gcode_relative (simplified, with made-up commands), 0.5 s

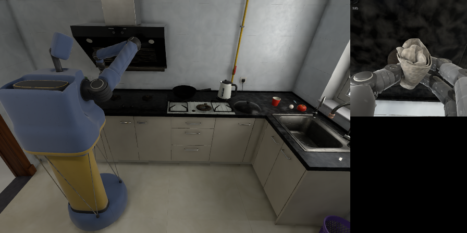R 757 13 1019, 20 0 -98, 0 100 0, 16, tips 0 -10 176, 15 31 177, -15 25 178. Base. Camera -1029 -797 1754, 85 3 -53, 4 -100 1

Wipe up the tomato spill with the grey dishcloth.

G91 G1 X0.0 Y0.2 Z0.0 A0.0 B0.0 C0.0 S1.2
M100 (base) 1.5 155.4 -1.0
